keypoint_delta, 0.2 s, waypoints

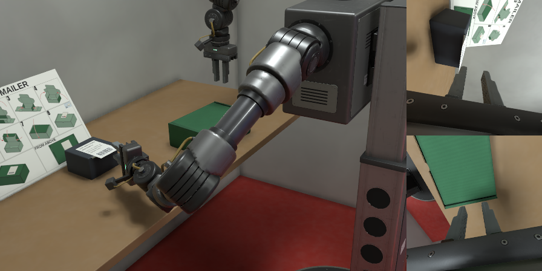R 37 537 1634, 0 100 0, -76 0 65, 28. L -278 624 1275, -56 0 83, 0 -100 0, 28. Base. Camera 730, -2 42 91, 100 5 0

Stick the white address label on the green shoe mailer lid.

R499501500500499501500499501 L479525531500505499500496499 B500500500
